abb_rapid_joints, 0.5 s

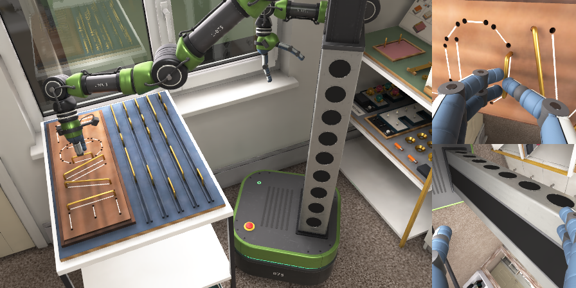R joints 0 -51 143 -160 92 3, 67 -145 910, -65 27 -71, -76 -20 62, 126, tips 0 -75 146, 12 74 147, -12 74 147. L joints 14 42 46 -26 -97 -71, 670 387 859, 12 -17 -98, -54 81 -21, 0, tips 0 6 145, 12 -9 146, -12 -9 146. Torso joints 661. Base. Camera -48 1239 1754, 21 -72 -67, -97 -24 -5
T_ROB_R: MoveAbsJ [-0.5,-51.0,143.2,-160.4,92.2,2.8], vmax, fine, tool0;
T_ROB_R: g_MoveTo 126.1;
T_ROB_R: Set_thumb [0.0,-74.9,145.6];
T_ROB_R: Set_index [11.5,73.6,146.7];
T_ROB_R: Set_middle [-11.5,73.6,146.7];
T_ROB_L: MoveAbsJ [13.8,41.5,45.8,-26.3,-96.6,-70.7], vmax, fine, tool0;
T_ROB_L: g_MoveTo 0.0;
T_ROB_L: Set_thumb [0.0,6.5,144.8];
T_ROB_L: Set_index [11.5,-8.6,146.1];
T_ROB_L: Set_middle [-11.5,-8.5,146.0];
Set_torso [660.9];
Set_base [0.0,0.0,0.0];

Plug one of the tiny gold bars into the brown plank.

T_ROB_R: MoveAbsJ [-0.5,-51.0,143.2,-160.4,92.1,2.7], vmax, fine, tool0;
T_ROB_L: MoveAbsJ [5.3,25.4,75.3,-24.8,-95.3,-103.4], vmax, fine, tool0;
T_ROB_L: g_MoveTo 20.8;
T_ROB_L: Set_thumb [0.0,19.8,145.8];
T_ROB_L: Set_index [11.5,-18.6,146.1];
T_ROB_L: Set_middle [-11.5,-18.5,146.0];
Set_base [0.0,-0.1,0.0];
